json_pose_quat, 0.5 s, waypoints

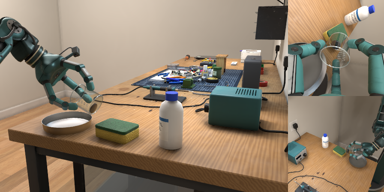R 157 378 91, 82 0 -57, 27 -88 38, 53, tips 0 -35 152, 31 18 152, -30 17 152. Camera 574 -190 270, -38 89 -25, 92 39 0
{"arm": {"position": [0.157, 0.378, 0.091], "rotation": [0.111, 0.860, 0.217, 0.449], "gripper": 0.053, "thumb": [0.000, -0.035, 0.152], "index": [0.031, 0.018, 0.152], "middle": [-0.030, 0.017, 0.152]}}

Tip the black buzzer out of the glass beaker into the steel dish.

{"arm": {"position": [0.147, 0.378, 0.083], "rotation": [0.117, 0.848, 0.231, 0.463], "gripper": 0.039, "thumb": [0.000, -0.021, 0.148], "index": [0.015, 0.007, 0.146], "middle": [-0.014, 0.009, 0.146]}}
